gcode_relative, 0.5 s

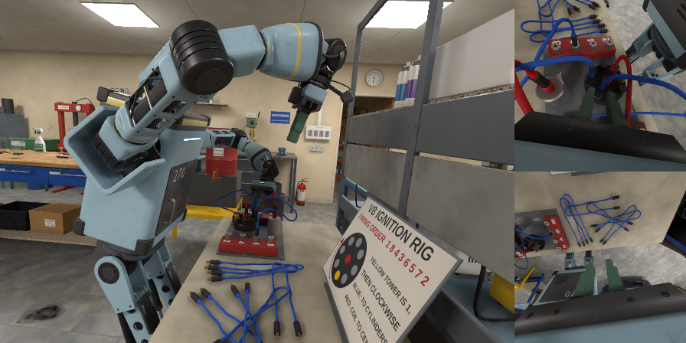R 456 -223 443, -31 -4 -95, 14 -99 0, 21. L 342 219 126, -27 -66 -71, -92 39 -2, 21. Base. Camera 417 -860 455, -7 98 -16, 100 8 5

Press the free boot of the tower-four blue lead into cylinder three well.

T2 G91 G1 X22.4 Y49.1 Z59.7 A0.3 B-0.1 C0.6 S21.3
